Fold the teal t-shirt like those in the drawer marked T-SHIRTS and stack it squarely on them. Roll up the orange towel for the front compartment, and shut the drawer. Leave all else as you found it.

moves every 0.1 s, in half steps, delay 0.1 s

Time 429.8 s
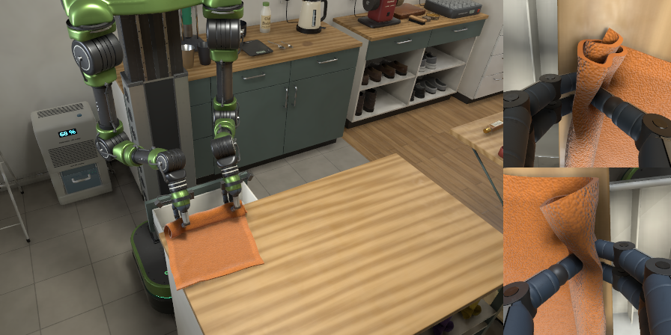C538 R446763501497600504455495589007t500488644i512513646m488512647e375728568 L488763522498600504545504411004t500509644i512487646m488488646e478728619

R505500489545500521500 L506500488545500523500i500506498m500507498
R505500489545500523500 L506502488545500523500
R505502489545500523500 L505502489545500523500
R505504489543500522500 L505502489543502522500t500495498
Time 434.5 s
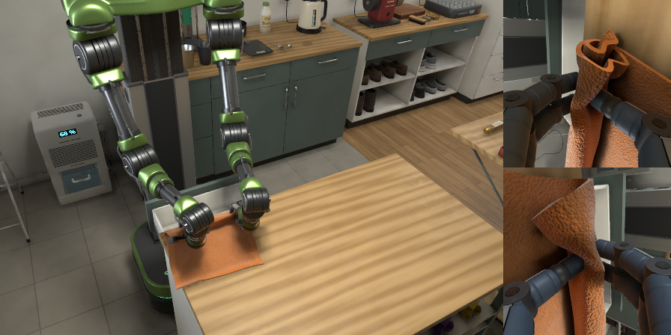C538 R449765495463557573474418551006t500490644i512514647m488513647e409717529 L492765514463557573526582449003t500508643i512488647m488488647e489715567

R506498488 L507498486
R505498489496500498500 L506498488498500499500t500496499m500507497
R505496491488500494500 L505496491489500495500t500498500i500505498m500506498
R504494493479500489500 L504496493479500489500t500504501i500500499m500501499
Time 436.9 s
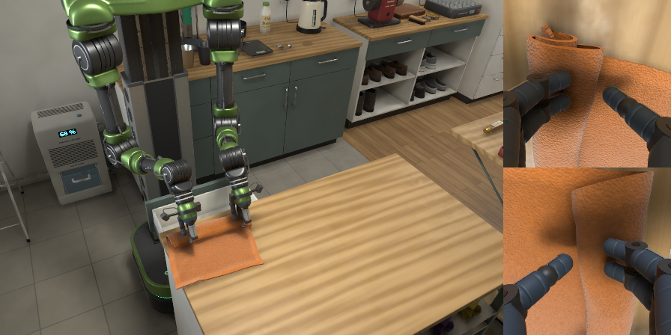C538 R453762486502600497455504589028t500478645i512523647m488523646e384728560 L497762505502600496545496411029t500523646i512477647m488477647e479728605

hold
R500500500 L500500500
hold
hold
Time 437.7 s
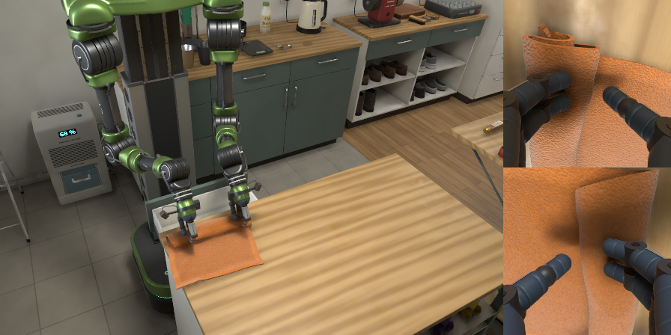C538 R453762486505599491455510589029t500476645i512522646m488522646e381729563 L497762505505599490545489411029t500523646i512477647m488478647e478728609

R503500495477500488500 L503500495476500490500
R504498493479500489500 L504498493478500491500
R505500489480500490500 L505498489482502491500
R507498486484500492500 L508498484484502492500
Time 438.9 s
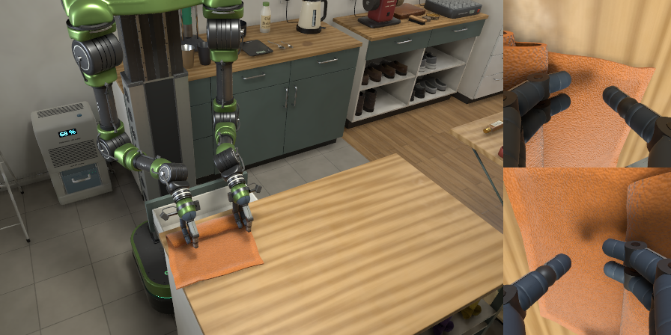C538 R457761478519591464459541581029t500476645i512522646m488522646e375728568 L501761497518591463541459419029t500523646i512477647m488478647e478729617

R507496486489500495500 L507498486489500495500
R505496489 L505496489
hold
hold
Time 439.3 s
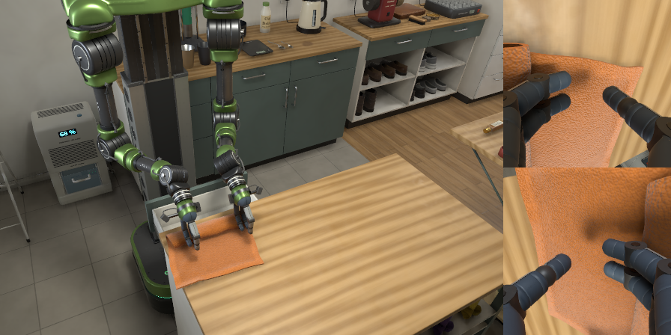C538 R459761475521589459460546579029t500476645i512522646m488523646e375728568 L502761494521588458540453421029t500523646i512477647m488478647e478729617

hold
hold
R494490499509500505500t500501500i500499500m500499500 L496490500511498505500t500499500i500502500m500501500
R490482497520500510500t500504499i500496499m500497499 L490482497521498511500i500501500
R488478496528500515500t500501500i500499500m500499500 L488478496528500515500t500496499i500503499m500503499
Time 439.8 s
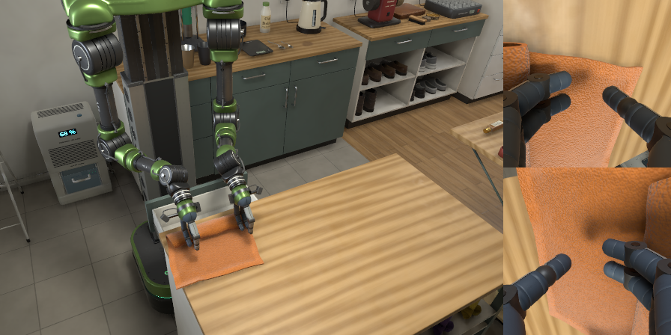C538 R458760475520590461459544580028t500477645i512522646m488522646e375728568 L502760494520590461541456420028t500523646i512478647m488478647e478729616

R488482501532500516500 L487480498530502515500t500494498i500504499m500504499
R488486510527500514500 L486486509527502514500t500496499i500503499m500503499
R486490522521500511500t500497501i500503501m500502501 L485492521521500511500t500502500i500498500m500498500
R481496537516500508500i500503500m500502500 L480496539516500508500t500506501i500496501m500496501
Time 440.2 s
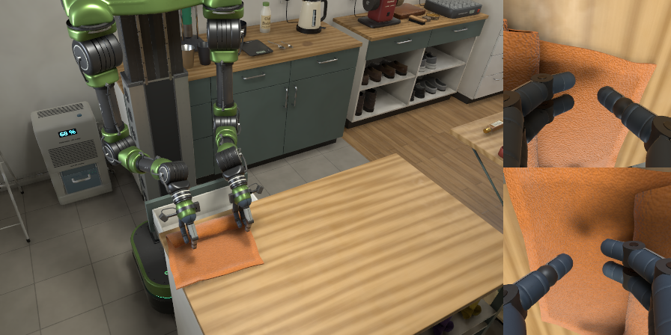C538 R456758475512596476457527586026t500478645i512521646m488521646e381729563 L500758494512596476543473414020t500518644i512481646m488481646e478728607

R474498550514500507500t500496500i500504500m500504500 L474498552514500507500t500507501i500495501m500495501
R471500561514500507500 L470500563514500507500t500506501i500496501m500495501
R469502565514500507500t500497500i500504500m500504500 L465502568514500507500t500505500i500496500m500496500
R467502564514500507500t500497500 L465504568514500507500i500496500m500496500
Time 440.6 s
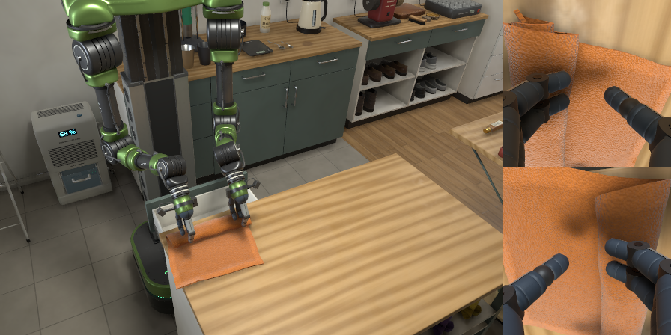C538 R452757484508598484456517588034t500474645i512525646m488525646e379729564 L496757503508598484544482412032t500525646i512476647m488476647e478728610

R469504561514500507500t500496500i500504500m500504500 L467504564514500507500t500503500i500496500m500497500
R474504552514500507500 L474504554514500507500t500503500i500497500m500497500
R479506541512500506500t500497500i500503500m500503500 L480506544512500506500t500503500i500497500m500496500
R485516530505500503500 L485514528505500503500m500497500
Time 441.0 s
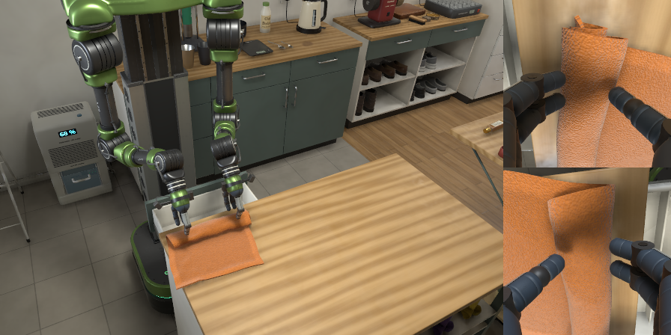C538 R447758494504600492455509589042t500470645i512529647m488529647e375728568 L490758513504600492545491411040t500529645i512472647m488472647e478729616

R489524521496500498500t500498500i500502500m500502500 L490526520496500498500t500503500i500497500m500497500
R493532514489500495500 L493534514489500495500
R495536511488500494500 L495536511488500494500
R496532507 L496532507
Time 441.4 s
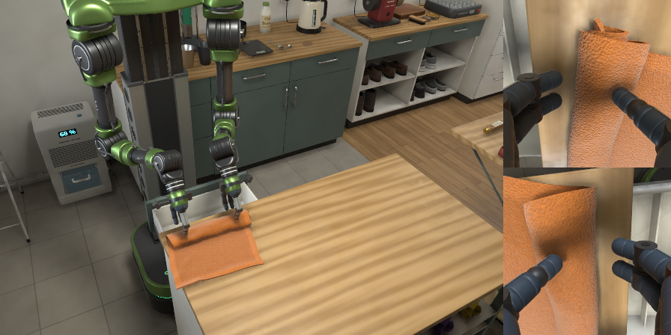C538 R446762497505599491455510589045t500468645i512531647m488531647e371728571 L489763516505599490545489411046t500532645i512469647m488469647e478728621

R498528504 L498526504495500497500
R499520502 L500520500
R499514502 L499514502
R496508507498500499500 L496508507
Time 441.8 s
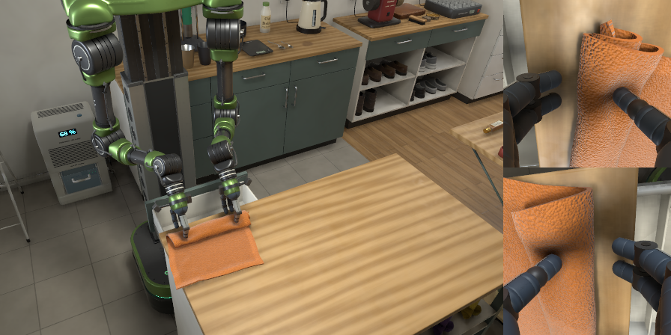C538 R445767497506599488455514588046t500468645i512531647m488531647e368727573 L489767517506599487544486412047t500533645i512469647m488469647e478728624

R494504512 L493504514
R488504523 L487502525498500499500
R484502532 L483500534t500499500
R481502537500500500500 L479500541498500499500
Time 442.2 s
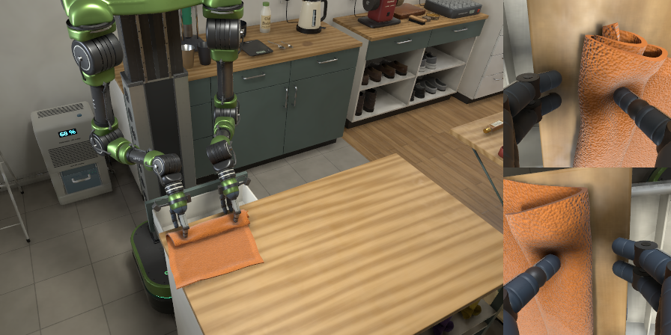C538 R445767499507599487455515588048t500466645i512531647m488531647e366727575 L487768519507599487545485412047t500533645i512469647m488469647e478728626

R479502541498500499500i500501500m500501500 L480500544498500499500
R479504541495500497500 L479500545495500497500
R478504543493500496500 L478502547491500495500i500499500m500499500
R477504545491500495500 L475502548489500495500
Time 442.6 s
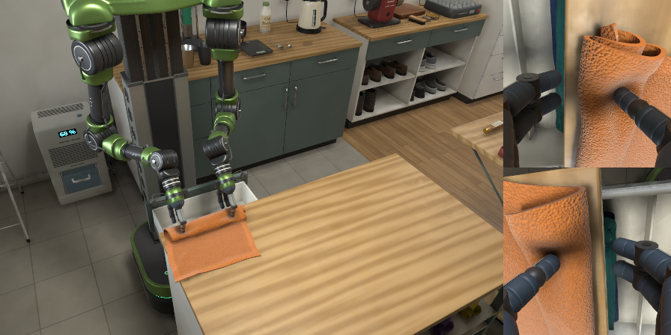C538 R442768505508598485456517588048t500466645i512531647m488532647e360725578 L484768526508598484544483412047t500533645i512469647m488469647e479727634

R475504544489500495500i500501500m500501500 L475504548489500495500
R478506538488500494500 L479506541489500495500t500500501
R483508529487500495500t500501500i500501500 L485508530488500494500i500499500m500499500
R490510520480500490500 L490508520480500490500
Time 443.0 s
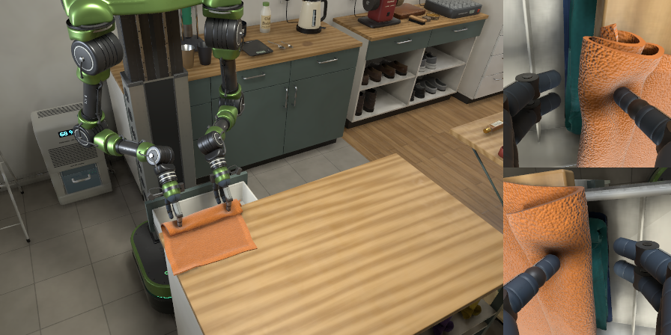C538 R438768512511597478456525587049t500466645i512532647m488532647e350722581 L481768533511597478544475413049t500534646i512468647m488468647e483724644

R495510511473500486500i500501500m500501500 L495510511473500486500t500500499i500499500m500499500
R496514507468500484500t500501500 L496512507468500484500m500499500
R497514505466500483500t500501500i500501500m500501500 L497514505466500483500i500499500m500499500
R497516505464500482500i500501500m500501500 L498516504464500482500
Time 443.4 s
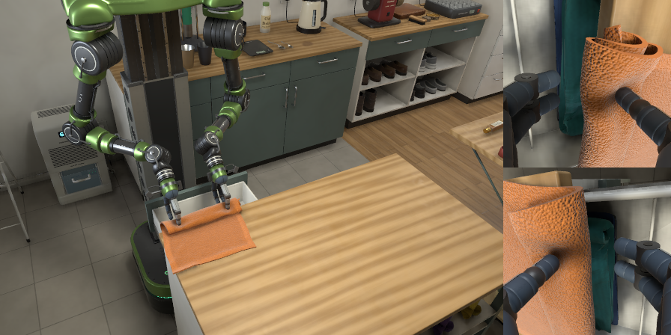C538 R437770513518591464459541582050t500465646i512533647m488533647e341719580 L480770535519591464541459419051t500535645i512467647m488467647e489721650

R498516504466500483500t500501500 L499516502465500484500
R499512502475500487500 L499512502474502489500t500499500
hold
hold
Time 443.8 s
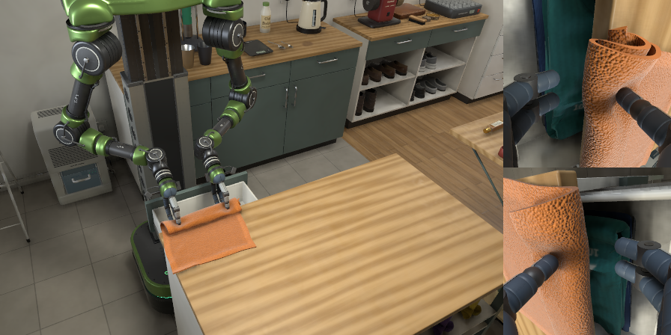C538 R437771513526582449463557573052t500464646i512533647m488533647e335717576 L480772535526582448537442427052t500536645i512467647m488467647e496719652

hold
hold
R499506497489500495500 L501504498489500495500t500499500i500501500
R500510496477500488500t500504500i500497500m500497500 L502506496477498488500t500496500i500503500m500503500
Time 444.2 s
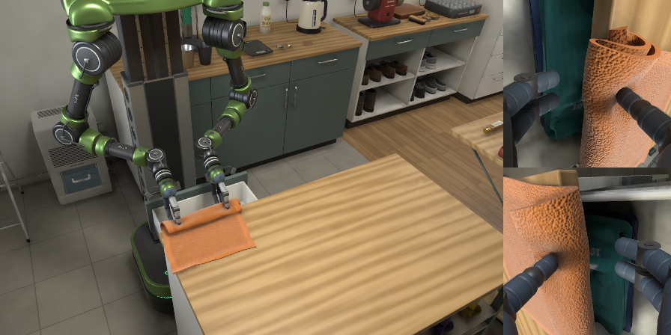C538 R437771513526581447464559572052t500464646i512533647m488533647e335716575 L480772535526581447536441428052t500536645i512467647m488467647e497719652

R503510495467500485500 L503508495468500484500t500497500i500502500
R504508493466500483500i500498500m500498500 L502508492466500483500i500502500
R504506493470500485500t500507498i500496499m500496499 L502506492470500485500t500494499i500505499m500505499
R503504495475500487500t500505500i500495500m500495500 L501502494475500487500t500495500i500505500m500505500
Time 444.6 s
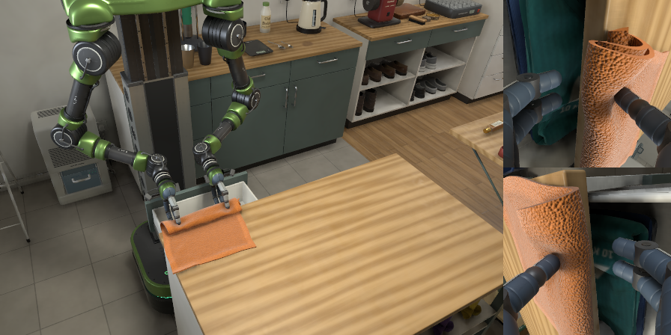C538 R438772512533568435469573561048t500466646i512531647m488531647e334717571 L480773534533568435531427439047t500534645i512469647m488469647e499719650

R503502495479500489500t500505500 L501500494479500489500
R503500495482500491500i500496501m500496501 L500500496482500491500t500496500i500505500m500504500
R503498495486500493500t500505500i500496500m500496500 L502498496486500493500t500496500m500503500
R505496496489500495500t500505500i500495500m500495500 L502496496491500495500t500495500i500505500m500505500
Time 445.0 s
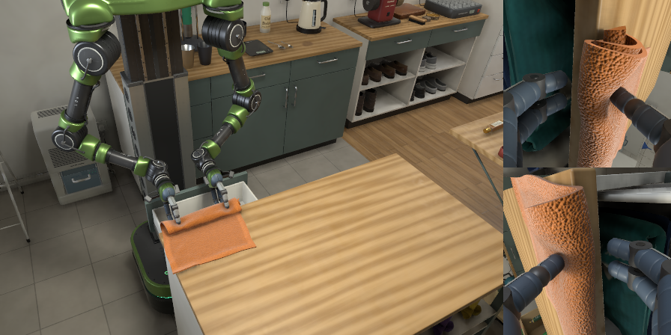C538 R438772511537558427474582551038t500470645i512526647m488526647e335717568 L481773532537557427526418449038t500529645i512475647m488474646e500720647

R504494497t500505500i500495500m500495500 L503494495493500496500i500504500
R502492496496500498500t500505500i500495500m500495500 L503492495t500495500i500505500m500505500
R502492496t500505500i500496500m500496500 L502492496t500495500m500504500
R503492495500500500500t500505500i500495500m500495500 L502492496502500501500t500495500i500505500m500505500
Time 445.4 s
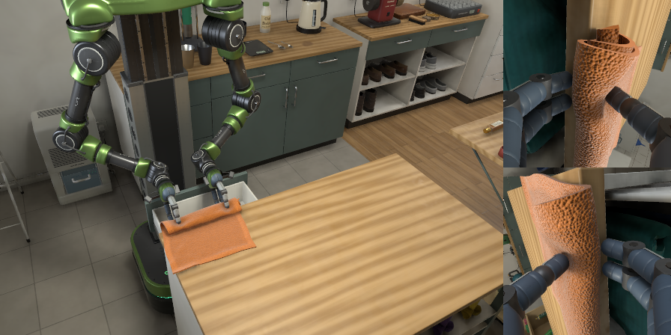C538 R439771510538554425475584548028t500475646i512520647m488521647e336718568 L481772532538553425524416452028t500525645i512480647m488479646e500720647

R502492496504500502500t500505500 L502492496t500495500
Rt500506500 L501494498504500502500t500495500
R501496498t500503499 L500496500t500498500
Rt500507498i500495499m500495499 Lt500495498i500504499m500504499
